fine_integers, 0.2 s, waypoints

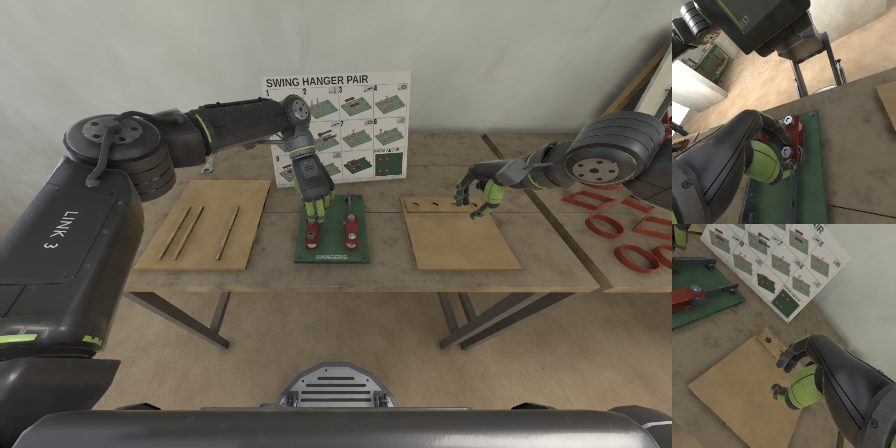R 435 -287 119, -1 -1 -100, 97 25 -1, 24, tips 15 27 124, 24 66 125, 6 66 125, -10 40 66, -21 39 59. L 476 60 55, -3 -1 -100, 90 43 -3, 23, tips 15 -28 124, 23 -66 125, 6 -66 125, -10 -41 64, -21 -39 59. Base. Head 0 50. Camera 100 -2 463, 64 0 -77, 0 -100 0
43502,-28684,11922,19211,24857,-145,2433,1536,2705,12401,2398,6646,12492,611,6630,12503,-976,4043,6604,-2103,3921,5916,47576,5953,5473,-16634,-26389,383,2289,1505,-2806,12413,2338,-6602,12500,613,-6588,12548,-1019,-4095,6376,-2142,-3919,5924,0,0,0,-8,8708

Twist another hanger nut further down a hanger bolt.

43502,-28735,11946,19219,24848,-135,2418,1541,2659,12400,2399,6641,12493,687,6678,12521,-982,4063,6604,-2150,3930,5859,47382,5842,5476,-10688,-29401,556,2313,1522,-2814,12414,2335,-6658,12498,611,-6581,12550,-968,-4107,6519,-2180,-3963,5880,-9,8,0,-14,8706
